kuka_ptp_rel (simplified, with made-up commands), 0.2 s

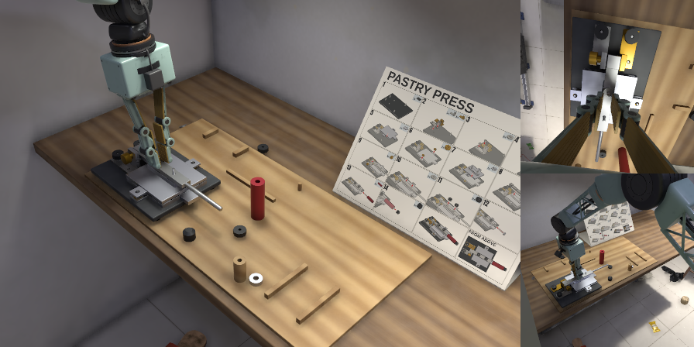R joints -6 56 75 -12 50 -76, 974 50 98, 1 -16 -99, 100 0 1, 18. Torso joints 153. Base. Camera 382 -864 844, 56 57 -60, 71 -70 0

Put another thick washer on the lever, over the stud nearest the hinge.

GRIP(28.1)
